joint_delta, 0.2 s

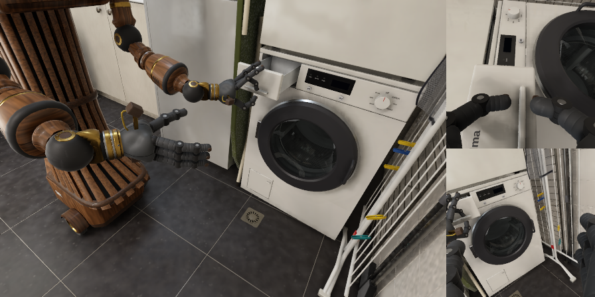R joints 18 5 66 94 -60 5, 672 -86 828, 53 85 -7, 83 -53 -16, 126, tips 0 -75 145, 23 74 147, 0 74 147, -23 74 147. L joints 6 -6 69 -110 -43 110, 643 332 764, 77 63 -3, -3 -1 -100, 19, tips 0 19 129, 23 -101 130, 0 -17 131, -23 -102 129. Torso joints 726. Camera 962 -430 1133, -40 68 -61, 84 54 5

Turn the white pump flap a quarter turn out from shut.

L507497563686560303499t500499500i500499499m500501500r500500500
